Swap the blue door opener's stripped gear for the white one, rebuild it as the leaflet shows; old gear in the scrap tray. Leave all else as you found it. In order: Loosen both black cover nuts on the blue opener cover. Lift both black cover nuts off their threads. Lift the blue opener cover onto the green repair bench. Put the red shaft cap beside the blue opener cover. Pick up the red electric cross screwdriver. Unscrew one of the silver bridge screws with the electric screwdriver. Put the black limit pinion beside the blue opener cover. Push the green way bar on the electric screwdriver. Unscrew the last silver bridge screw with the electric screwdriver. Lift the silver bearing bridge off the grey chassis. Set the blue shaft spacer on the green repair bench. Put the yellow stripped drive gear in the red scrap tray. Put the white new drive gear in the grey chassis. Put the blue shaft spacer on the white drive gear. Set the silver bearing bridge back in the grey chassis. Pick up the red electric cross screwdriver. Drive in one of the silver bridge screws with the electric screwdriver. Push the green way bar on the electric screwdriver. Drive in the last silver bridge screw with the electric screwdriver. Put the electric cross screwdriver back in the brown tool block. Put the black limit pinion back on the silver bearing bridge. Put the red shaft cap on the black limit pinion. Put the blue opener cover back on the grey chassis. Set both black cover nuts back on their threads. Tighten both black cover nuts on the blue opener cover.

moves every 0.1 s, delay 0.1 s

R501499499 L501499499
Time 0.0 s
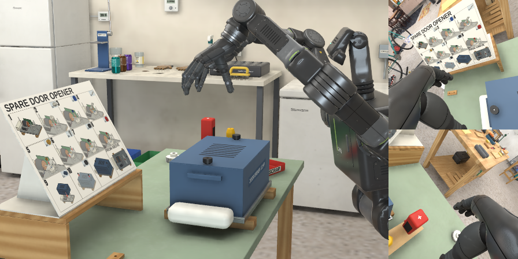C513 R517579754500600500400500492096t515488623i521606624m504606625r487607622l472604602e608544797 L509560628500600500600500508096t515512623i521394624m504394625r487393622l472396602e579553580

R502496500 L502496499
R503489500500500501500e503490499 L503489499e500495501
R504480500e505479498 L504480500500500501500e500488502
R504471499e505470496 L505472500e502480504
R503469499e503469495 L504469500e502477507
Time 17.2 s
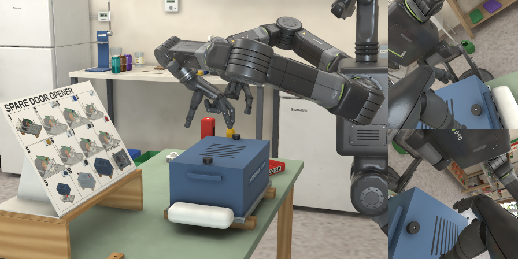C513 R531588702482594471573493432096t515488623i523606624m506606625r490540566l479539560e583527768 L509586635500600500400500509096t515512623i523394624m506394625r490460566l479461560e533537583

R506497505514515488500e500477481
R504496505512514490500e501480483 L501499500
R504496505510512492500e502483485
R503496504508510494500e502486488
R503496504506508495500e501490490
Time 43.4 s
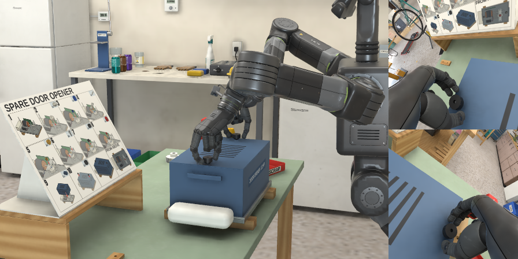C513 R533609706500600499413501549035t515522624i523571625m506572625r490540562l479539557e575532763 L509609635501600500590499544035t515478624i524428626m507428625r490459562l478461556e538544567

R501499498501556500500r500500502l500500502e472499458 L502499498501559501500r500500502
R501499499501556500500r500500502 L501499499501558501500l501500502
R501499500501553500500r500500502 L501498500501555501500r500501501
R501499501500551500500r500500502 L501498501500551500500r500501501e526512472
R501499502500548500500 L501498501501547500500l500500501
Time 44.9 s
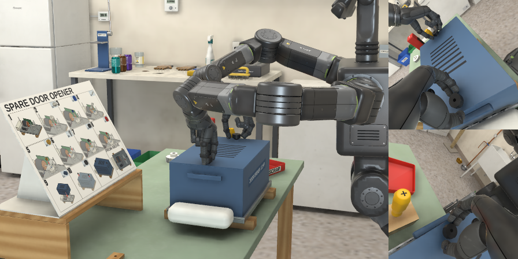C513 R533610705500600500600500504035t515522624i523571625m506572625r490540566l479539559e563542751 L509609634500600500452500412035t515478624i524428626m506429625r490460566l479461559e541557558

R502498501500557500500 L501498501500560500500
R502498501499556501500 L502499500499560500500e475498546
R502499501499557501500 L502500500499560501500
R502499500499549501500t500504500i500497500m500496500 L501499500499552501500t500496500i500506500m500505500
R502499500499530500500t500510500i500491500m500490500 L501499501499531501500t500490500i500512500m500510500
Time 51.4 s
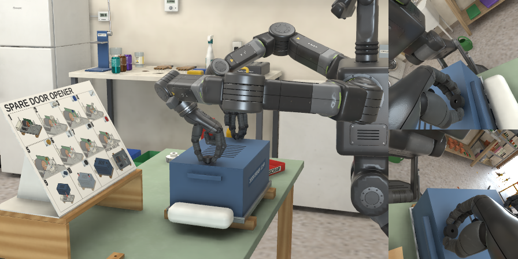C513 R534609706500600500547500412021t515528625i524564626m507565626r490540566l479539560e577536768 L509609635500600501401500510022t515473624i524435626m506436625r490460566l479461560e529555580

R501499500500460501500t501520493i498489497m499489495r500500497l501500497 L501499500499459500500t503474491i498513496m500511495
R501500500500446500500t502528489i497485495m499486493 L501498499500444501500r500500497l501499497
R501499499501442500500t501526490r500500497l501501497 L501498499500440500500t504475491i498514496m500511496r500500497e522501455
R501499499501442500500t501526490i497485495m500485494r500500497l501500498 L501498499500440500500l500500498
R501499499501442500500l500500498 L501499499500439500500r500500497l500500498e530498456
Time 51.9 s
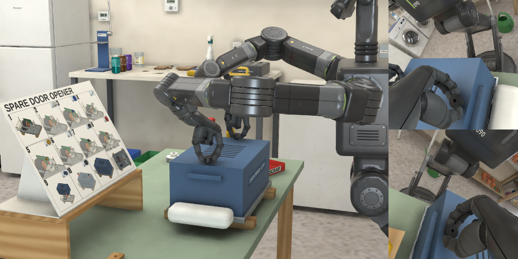C513 R533609706500600500593500463018t517530624i524563625m506564625r490540562l479540556e566540755 L508609635500600499420500440018t515470624i524436625m506437624r490460561l479460555e537555564

R501499499500442500500t500526490i498485495m499486495r500500497l500500498 L502499500501439501500m499512495l500500498
R501499499500442500500e489496473 L502499500501440501500
R501499500500444500500r500501497l500501498 L502499500501444501500r500499498l500499498e531495469
R502499500501448500500 L501499500501449500500e525488479
R502499500501450500500 L501499500500453500500
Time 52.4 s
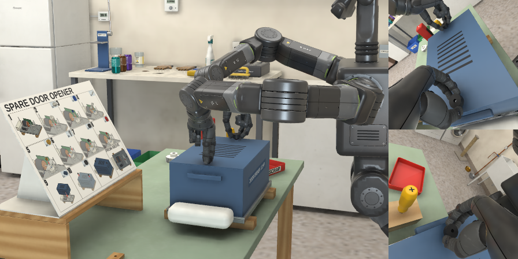C513 R533609706500600499590501545018t517530624i524562625m505563625r490540559l479540553e561539745 L509609635500600500496500400018t515470624i524436625m506437624r490460559l479460553e550554549

R502499500500450500500t499527489i497487495r500501499l500501498 L502499501500456501500i498514495r499499499l500499499
R502499500500450500500 L502499501500459501500
R502499500500450500500e506488503 L502499501500459500500e502499499
R502499500500451500500r499501499 L501499501500459500500r500499499
R503499500500451500500 L501499501500456500500
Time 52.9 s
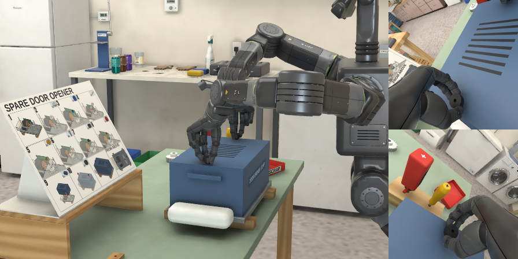C513 R533609705500600500521500598017t517530624i524562625m505563625r490541557l478541551e563534744 L509609634500600500569500427018t515470624i525436625m506437624r490458557l478458551e555550545

R503499500500451500500 L501499501500453500500
R503499501500449500500t498526490r500501499 L501499501500449500500
R502499501500446500500e520492528 L501499501499445500500e468480542
R502499501500443501500 L501499501499440500500
R503499501500443501500 L500499501499439500500e467480556
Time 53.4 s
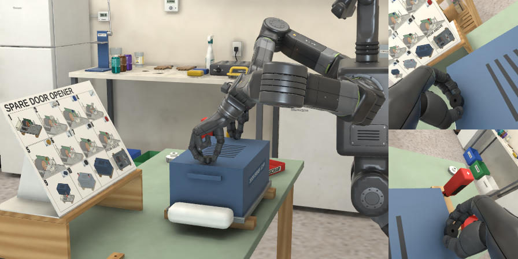C513 R533609705500600499441501580018t516530624i524561625m505563625r490543556l478541551e571531756 L509609634500600501600500501018t515470624i525437625m506438624r490458556l478458551e543543561

R503499502500452501500t499515495i499493498m501492497 L500499501499449500500t502485496i498508498m500506498
R502499502501470500500t500501500i500499500m500499500 L500499501499470500500t500498500i500501500m500501500
Rt500499500i500501500m500501500 Lt500501500i500499500m500499500
Rt499499500i500501500m499502500 Li500498500m500499500
R502500500t499499500i499502500m500503500 Lt501501500i500497500m500498500
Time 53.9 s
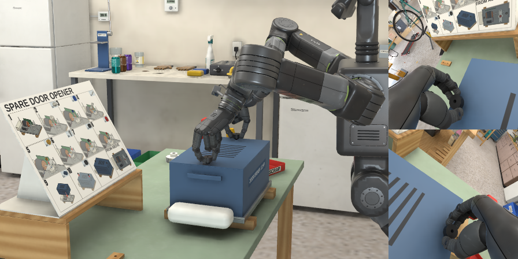C513 R533609705500600500408500539021t517527624i524563626m505564626r490543556l478541551e578532766 L509609635500600500584500555022t514473624i525436625m506437625r490458556l478458551e536540573

Rt499498500i499502500m500503500 Lt501501500i500497500m500497500
Rt498494500i499508500m500506500r500499502l500499502 Lt501505500i500494500m500494500r500501502l500501501
Ri500508499m500505500r500498506l500498505 Lm500494500r500502506l500500503
Rt499497500m501503500r500500505 Ll500501504
R501499500500502501500i500501500r500499503 L502499500500502500500t500501500i499499500m500498501l501503504
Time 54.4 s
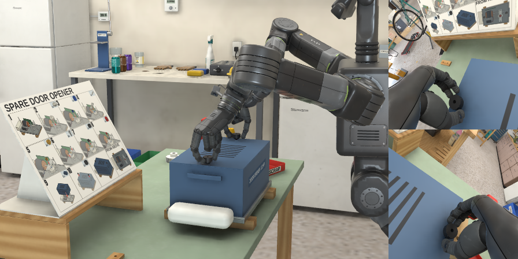C513 R533609706500600500408500539034t515522624i523572625m505571626r490541560l478540554e578532767 L508609635500600500584500554033t515478624i524429625m506430625r490460560l478459553e536540573

R501499500500519500500r500500502l501500502 L502499500500520500500r500500502l501502505
R501499500500540500500r500500502e477494468 L501499500500541500500r500500502e519507462
R501498499500554500500r500500502l501500502 L501499499500555500500r500500502
R501498498500557500500r500500502l500500502 L501499498501559500500r500500502l500500502
R501499499500555500500r500500502 L501499499501557501500r500500502l500500501e535520451
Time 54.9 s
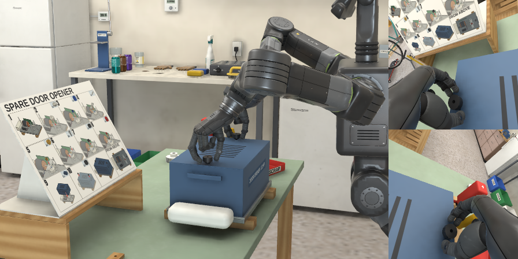C513 R533609706500600499439500579034t515522624i523572626m506571626r490541563l479539557e569531754 L509609635501600500600499505034t515478624i523429625m506429626r490460564l479461559e545545557

R501499501501553500500r500500502l500500502 L501498500501555501500
R501499502501550500500e485508477 L501498501500550501500
R501499502500548500500r500499501 L501498501500546500500
R501500501500548500500r500499501 L500498501501544500500
R501500501500548499500e493508491 L500498501502543500500
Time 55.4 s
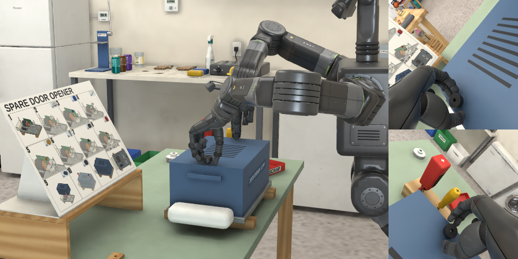C513 R533609705499600500513500599034t515522624i523572626m506571626r490541565l478539559e563535745 L509610634500600499574499433034t515478624i523429625m506429626r490460566l478461560e554550546

R501500501500549499500 L500498501501542500500
R500499501499549500500 L500498501501544500500
R501499501499548501500 L501499501500547500500
R501499502500549500500 L501499502501550500500
R502499501500553500500 L502499502500555500500
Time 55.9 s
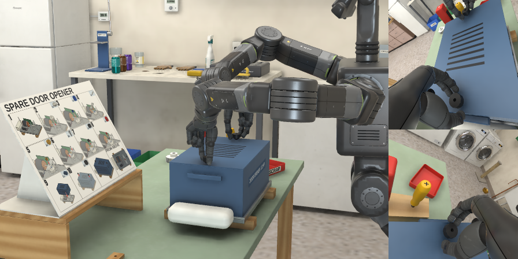C513 R533609705499600500585501553034t515522624i523572626m506571626r490540566l478539560e561540745 L508609634500600499503499400034t515478624i523429625m506429626r490460566l478461560e549554549

R501499501500556500500e508503520 L502499501500559500500e469503536
R501499501499556500500 L502499501500560500500
R501499501499557500500 L501498501500560500500e469498544
R502499501499557500500 L502499501500560500500
R502499501500557501500 L501499501500560501500
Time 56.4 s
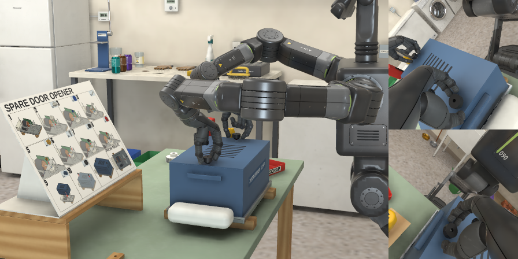C513 R533609705500600500596500471034t515522624i523572626m506571626r490540566l478539560e566541755 L509609635500600500425500434034t515478624i523429625m506429626r490460566l478461560e537556564

R502498501500557501500 L502499500499560501500e480497544
R502498500499546501500t500506500i500494500m500494500 L501499500499548501500t500494500i500505500m500506500
R502498500499525500500t500511500i500488500m500488500 L501498500498527501500t500489500i500511500m500511500
R502499500500508500500t500505499i500498499m500497499 L501499499t500496500i500504500m500503500
Rt501513497i499494498m500494497r500500498l500500498 L501499498499502500500t500492498i500503499m500504498r500500499l501500499
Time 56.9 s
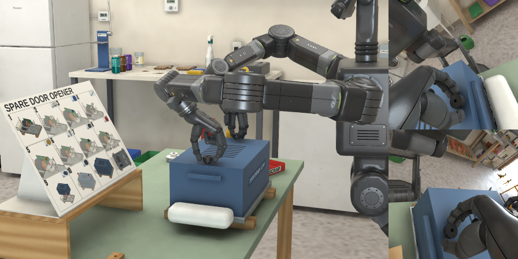C513 R534609706500600500547500412022t515528625i524564626m506565626r490540566l478539560e577538769 L509609635500600501401500510022t515473625i524435626m506436626r490460566l478461560e529555581

R501499500500489501500t502522492i499491496m499490494r500500497l501500497 L501499499500488500500t502482494i499506497m500506496r500500497l501500497
R501499500500468501500t502523492i499489497m499488495 L501499500500467500500t503473490i498512496m500512495e508502479
R501499499500450501500t501517495i499492498m500491497r500500497l501501497 L501499499500448500500r500500497l501500497
R502498499500443500500t501515495r500500497e469506462 L502498499500441500500t503474491i498512497m499511496r500500497l501500497e522501458
R502498499500442500500t501518493i498490497m500490496l500500498 L502498499500439500500i498512496
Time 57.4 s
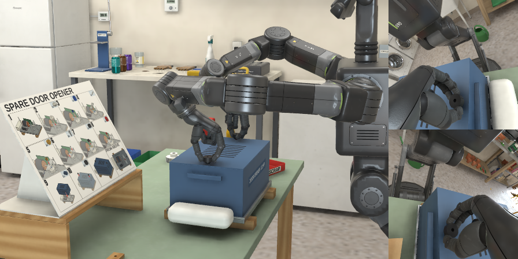C513 R533609706499600500580501440019t516531624i524564625m506565625r490540562l479540556e569541760 L508609635500600500406500466018t514470624i523436625m506437624r490460562l479461556e534556570

R502499500501443500500t501522492i498489497m500489496r500500497l500500498 L502498500500439500500r500500497l500500498e530499454
R502499500501442500500t501525490i499488496m499488495l500500498 L502499500500438500500r500499497l500500498
R502499500501442500500t501525491r500501497l500501498 L502499500500439501500e534495460
R502499500500444500500l500501498 L502499500501442501500
R502498501500447500500r500501498 L502499501501446501500r500499498l500499499e528490475
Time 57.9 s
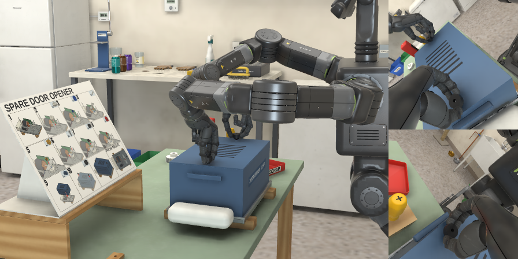C513 R533609705500600500595500530018t516530624i524563625m505563625r490541558l479540553e561540746 L509609635500600499478499402018t514469624i523436625m505437624r490459558l479461553e549554550

R502499501501450500500e499490488 L501499501501450500500
R502499501501450501500 L501499501500455500500
R502499501501450501500m501490496r499501499l500501499 L501499501500458500500r499499499l500499499
R502499501500450500500 L502499501500459501500e504498498
R501499501500450500500 L502499501500458500500
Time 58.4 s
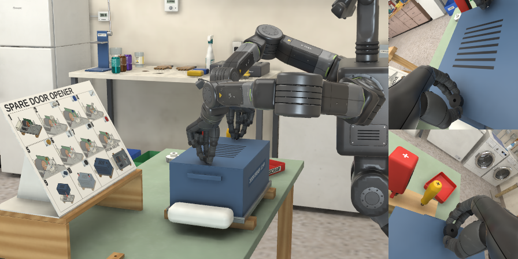C513 R533609705499600500549501587018t516530624i524563625m506563624r490541557l478541551e562537743 L509609634500600500547499412018t515469624i523436625m505437625r490458556l479460552e555550545

R501499501500451500500 L501499501500456500500
R501499501500451501500e512488515 L501499502500452500500
R501499501500451501500 L501499502500450501500
R501499501500448500500 L501499501500446500500
R501499501500445500500 L500499501500442500500
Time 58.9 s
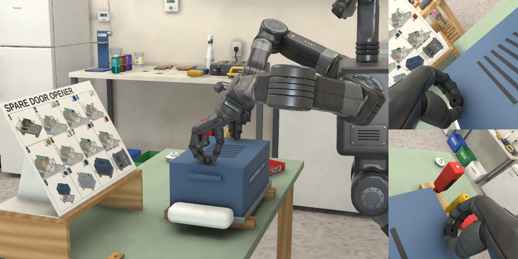C513 R533609705499600500461500592018t515530624i525563624m507564625r490542556l478542551e568532753 L509609635500600501597500476018t515469624i523436625m505437625r490458556l478459551e547545554

R501499501500444500500 L500499502499440500500
R502498501500448501500e530502540 L500499502499445500500e471487553
R501496501500466501500 L501496501499464500500
R501494501 L500494500499484500500
R500495500 L500494500
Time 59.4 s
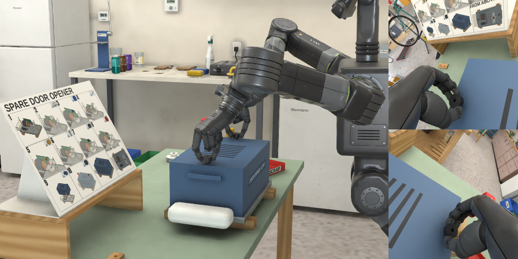C513 R534608706499600500408499539018t515530624i525563624m507564625r490542556l478542551e579532767 L509608635499600500585501553018t515469624i523436625m505437625r490458556l478459551e536540572

Lt502479493i499511497m501509496r500499499l500499499
Rt503521493i497491497m499491497r500501499 L501498500500500499500t502482494i499510498m501508497
Rt503516495i498493498m499493498 Lt502479492i499511497m500509496
Ri498493498m499493497 Lt502481494i498509497m500508497
Rr500501500 Lt502483495
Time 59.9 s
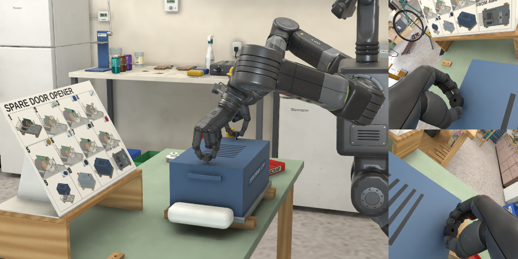C513 R533608705499600500408499539019t515530624i524564625m506565625r490543556l478542551e579532767 L509608635500600500584500554018t514470624i524436625m506437625r490457555l478458550e536540573

R501499501
R501499502 L500499501i499509497
hold
hold
Rt502520493i498490497m500492497 L501498501t502481494
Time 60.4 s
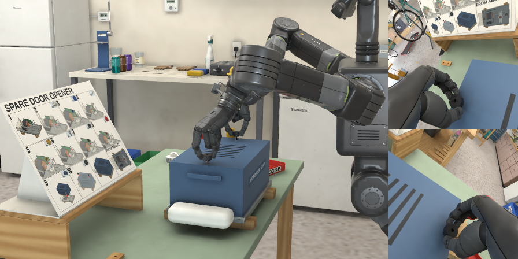C513 R533607706499600500408499539019t516530624i524564625m506564625r490543556l478542551e579532767 L509608635500600500584500554019t514471624i524436625m507437625r490457555l478458550e536540573

R499494501500499500500t502519494 L502494501500499500500t502482494m499507497
R497489502500498500500t502521493 L505489501500498500500
R487485503500495500500t502524491i498488496m500490496 L514485499500492501500
R477486504500491500500t502521492i498489496m500491496 L525486497500486500500e503482509
R465493505500486500500t501516495i499491497m500493498 L537493495500478500500e503475518
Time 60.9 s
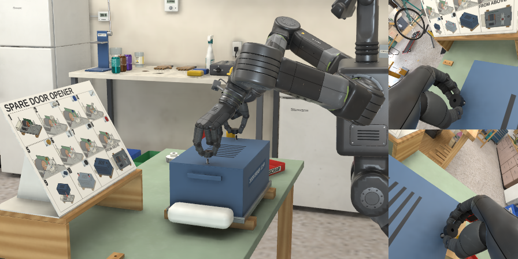C513 R530604706500600500406500535018t516531624i523564625m506564625r490543556l478542551e581531769 L512604635500600500580500560018t514470624i524436625m506437625r490457555l478458550e537537574

R460502506500483500500 L542502495499475500500t503480493i498510497m500509496e502472524
R469513506500486500500t502519494i499490497m500492497 L534513495499480500500t503477492i498511497m500510496e498485522
R483518504499492501500t502522492i498489496m500490496 L519517497499489500500t503475490i498513496m500511495e495498515
R495517501t503524491i498487496m500489495 L508517498500496499500e495504507
R499512499t502516495i498492497m500493497 L503513499t502484495i499509497m500508497e496506504
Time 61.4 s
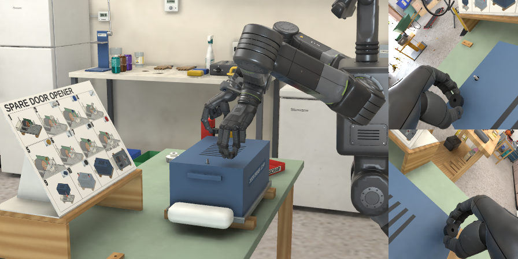C513 R516608709500600500401500516018t515531624i524564625m506565625r490543556l478542551e579537771 L525608633499600500560501580018t515469624i524436625m506437625r490457555l478458550e536531582

R501505498t501505499i500497499m500497499 Lt500495499i499503499m500503499
Rt500499500i500501500m500501500 Lt500501500i500499500m500499500
Rt500499500i500501500m500501500 Lt500501500i500498500
Rt500499500i500502500m500502500 L501500500t500501500i500498500m500498500
Rt500498500i500502500m500503500 Lt500502500i500498500m500498500
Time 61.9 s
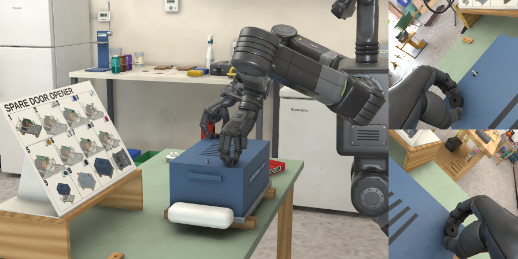C513 R516610708500600499401500516022t515528624i524566625m506566625r490543556l478542551e579538771 L526610633500600500560500580022t515472624i524434625m506436625r490457555l478458550e535532582

Rt500494500i500506500m500506500r500499501l500499501 Lt500505500i500495500m500494500r500501502l500501501
Rt500493500m500506500r500499502 Lt500506500m500494500r500501504l501503503
Rt500493500i500503500m500506500r500498506l501498505 Lt500504500r500502507l500501504
Rt500495501r500499504l501499503 Ll501501506
R501491500i500500501r500497504l501499506 L501491500l501501505
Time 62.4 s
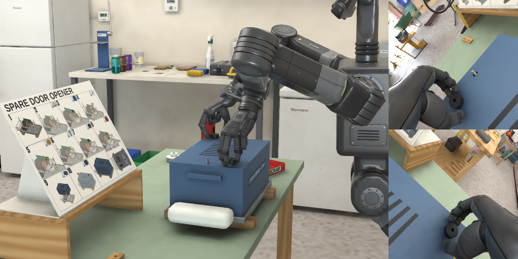C513 R516610708500600499401500516035t515522624i524571625m506573625r490541560l478540554e579538771 L526610633500600500560500580034t514477624i524429625m506429625r490459561l478460554e535532582

R501477500t501504500m500499500r500499505l501499505 L501476500r500500502l501501504
R502461506500502499500t501503499i500501500m500499500 L498462505501499499500t501506500i500494500m500494500r500500502e514476497
R504451515500504498500t500497500i500506500m500504501l500500502 L493457515503498498500t501512500i500489500m500488500r500500502l500500502e515471503
R505453526499511494500t500488501i500511500m500510501 L484465529509495494500t500512500i500488500m500488500r500500502e508481508
R506465535496520489500t500487500i500512500m500511500r500500501 L476481541517492489500t500508500r500500502e496502508
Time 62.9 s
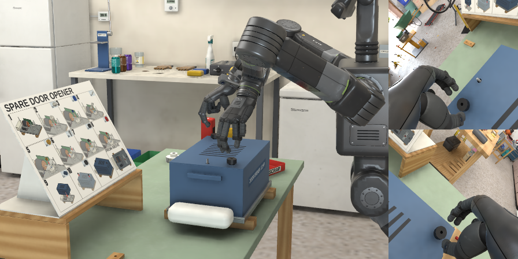C513 R517595711501600499402501520039t515521624i524575625m506575625r490540565l479539560e585531773 L524597636502600503558497581049t515485624i524421625m506420625r490460565l479461559e540523583

R505477540494527485500t500491500 L469494548523490485500e488515508
R505487541492530483500i500503500 L467500550526489485500
R506493541491531484500 L468501551527488486500
R508497542490531485500 L469501551528488487500
R509499543489530487500e511506511 L471502550528488488500
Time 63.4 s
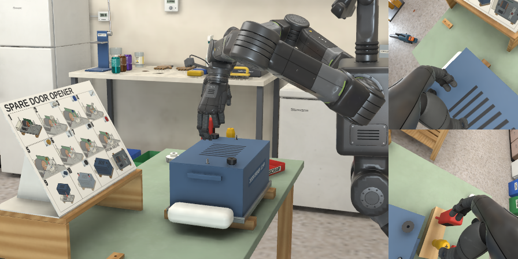C513 R520587730522596481424529559060t515509624i524584626m506585625r490540566l479539560e590530776 L509594661520589542538453580060t515491624i524416625m506416625r490460566l478461560e533532588

R510500543487530488500 L472502549528488489500
R509500542486530490500 L475503544525489491500
R510501542485531491500 L479502536521491494500
R510501543484531493500 L486502525515494497500
R512501542483530494500 L494500511508497499500
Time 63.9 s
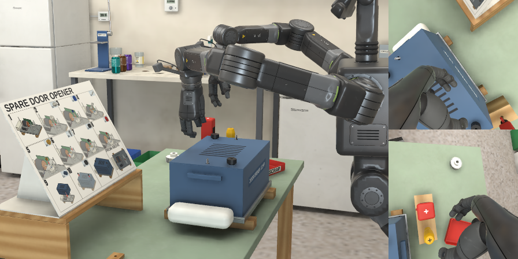C513 R524587748522585452463553576060t515509624i524584626m506585625r490540566l479539560e596534782 L497594682522563574517422561060t515491624i524416625m506416625r490460566l478461560e528542592

R512500542483530496500
R513500540483530498500e527515516 L501499499
R512501539483529500500e529514515
R511501535484527502500
R508500526489520502500
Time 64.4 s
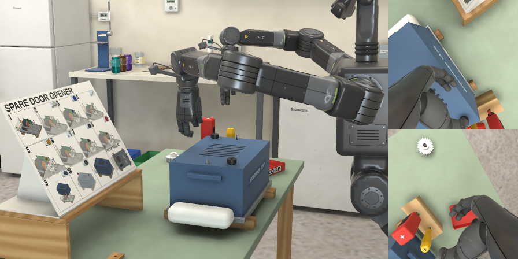C513 R528587769491563423507578563060t515509624i524584626m506585625r490540566l479539560e612544792 L496594686520557579515418556060t515491624i524416625m506416625r490460566l478461560e528545593

R505500512495511501500
hold
hold
R500498498
hold
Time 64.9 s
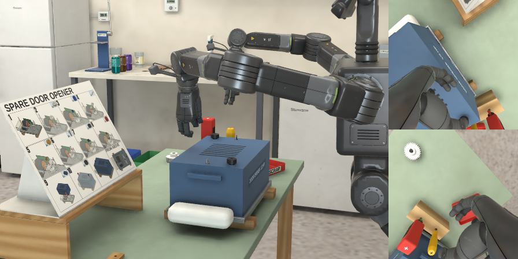C513 R529587774479557421514582555060t515509624i524584626m506585625r490540566l479539560e615546793 L496594685520558579515418556060t515491624i524416625m506416625r490460566l478461560e528545592

hold
L502498499
R501498498
hold
L501499498
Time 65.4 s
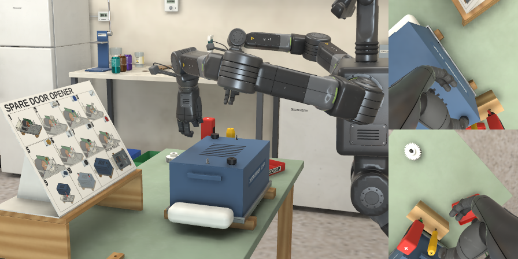C513 R529587774479557421514582555060t515509624i524584626m506585625r490540566l479539560e615546793 L496594686520558579515418556060t515491624i524416625m506416625r490460566l478461560e528545592

R501498498
hold
hold
B498506499
B494517497
B490529494
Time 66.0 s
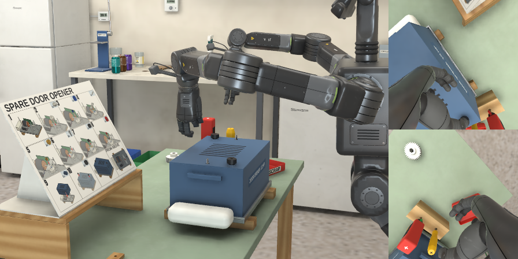C513 R529587773479557421514582555060t515509624i524584626m506585625r490540566l479539560e615545793 L496594685521558579515418556060t515491624i524416625m506416625r490460566l478461560e528545592

B487540493
B484550491
B481557490
B479562488
B479564488
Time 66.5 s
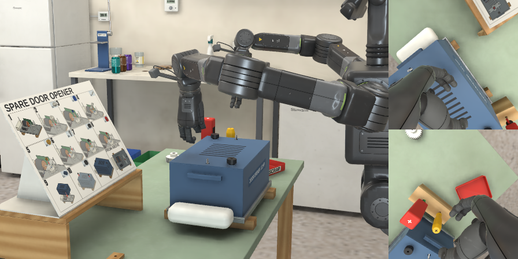C513 R535587747477557422516582555060t515509624i524584626m506585625r490540566l479539560e621545764 L498594660523557578517418555060t515491624i524416625m506416625r490460566l478461560e527545565

B479564488
B480560489
B482554490
B484547491
B487538493
